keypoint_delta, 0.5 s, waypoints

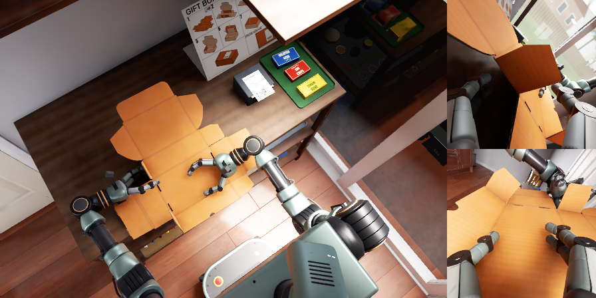R -78 1203 315, -82 35 -46, -58 -46 68, 77, tips 0 -46 145, 12 47 147, -12 49 146. L -252 1166 326, 83 18 52, 50 -65 -57, 100, tips 0 59 146, 12 -58 147, -12 -58 147. Base. Camera 2089, 1 94 34, 100 -1 0

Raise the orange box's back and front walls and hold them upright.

R500510502503508502498502507t500498500i500500500m500498501 L524502517502499498497505502t500500500i500500500m500500500 B500500500
